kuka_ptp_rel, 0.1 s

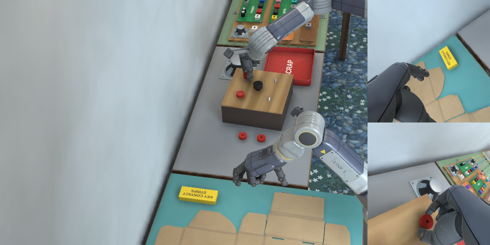R joints 19 86 -89 72 52 -107 115, 586 -169 99, 1 0 -100, 40 -92 0, 14, tips 15 27 125, 15 67 126, 7 44 74, -10 40 66, -22 39 60. L joints 61 56 -43 102 47 -98 8, 501 359 163, 0 0 -100, -100 0 0, 96, tips 15 12 123, 23 -106 124, 6 -106 125, -10 -40 66, -21 -39 60. Torso joints 511. Base. Camera 424 1342 1288, 19 -71 -67, -98 -17 -10

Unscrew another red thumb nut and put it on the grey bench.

R: PTP_REL {A1 2.88, A2 0.60, A3 -1.33, A4 4.09, A5 -0.34, A6 4.44, A7 -5.01}
R: GRIP(0.0)
R: SET_thumb({thumb_x 1.0, thumb_y 5.9, thumb_z -1.0})
R: SET_index({index_x 0.9, index_y -5.2, index_z -1.7})
R: SET_ring({ring_x 0.0, ring_y -0.1, ring_z -1.1})
R: SET_little({little_x 0.7, little_y 1.1, little_z -1.0})
L: PTP_REL {A1 0.08, A2 -0.22, A3 -0.12, A4 0.05, A5 -0.13, A6 0.15, A7 -0.09}
SET_torso({t1 1.4})
